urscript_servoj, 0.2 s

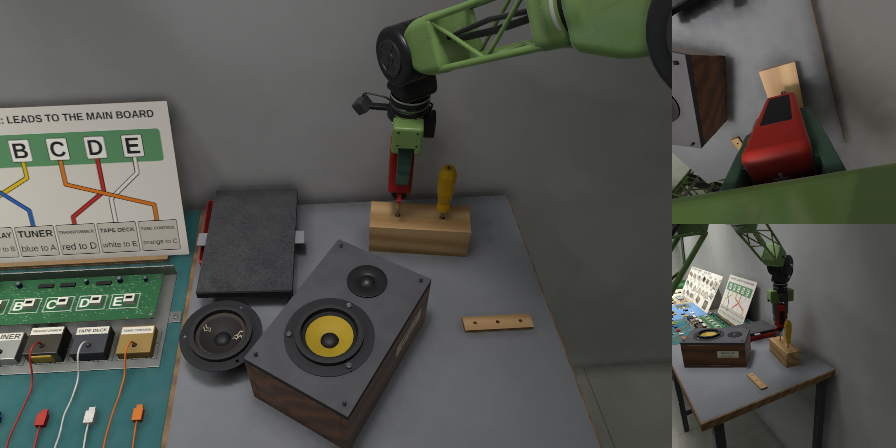R joints 7 40 84 1 55 127, 945 -111 177, 1 1 -100, 71 -70 0, 41. Torso joints 565. Base. Camera 423 446 840, 55 -42 -72, -63 -78 -2
servoj([0.1270, 0.7045, 1.4621, 0.0106, 0.9651, 2.2180])
rq_move(153)
set_torso([0.565])
set_base([0.000, 0.000, 0.0000])

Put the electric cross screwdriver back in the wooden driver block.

servoj([0.1270, 0.7188, 1.4802, 0.0111, 0.9320, 2.2175])
rq_move(177)
set_base([0.000, 0.000, -0.0001])
